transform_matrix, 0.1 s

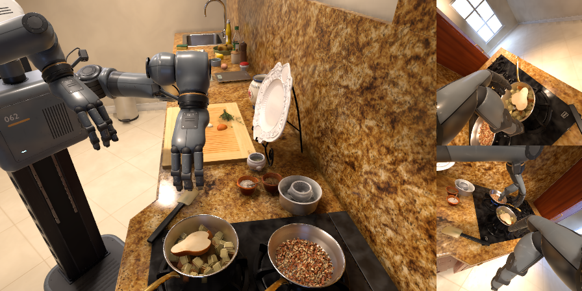R 438 20 304, 0 0 -100, 100 0 0, 96, tips 17 -13 122, 29 106 124, 6 107 125, -18 107 121. L 683 82 256, 0 1 -100, -58 82 1, 74, tips 16 -2 124, 28 -92 125, 6 -92 124, -17 -92 121. Camera 1058 -253 640, -54 64 -54, 78 63 -4
right matrix: 0.000 1.000 -0.001 0.438 1.000 0.000 0.000 0.020 0.000 -0.001 -1.000 0.304; gripper: 0.096; thumb: 0.017 -0.013 0.122; index: 0.029 0.106 0.124; middle: 0.006 0.107 0.125; ring: -0.018 0.107 0.121
left matrix: -0.818 -0.575 0.003 0.683 -0.575 0.818 0.010 0.082 -0.009 0.007 -1.000 0.256; gripper: 0.074; thumb: 0.016 -0.002 0.124; index: 0.028 -0.092 0.125; middle: 0.006 -0.092 0.124; ring: -0.017 -0.092 0.121

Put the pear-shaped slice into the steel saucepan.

done
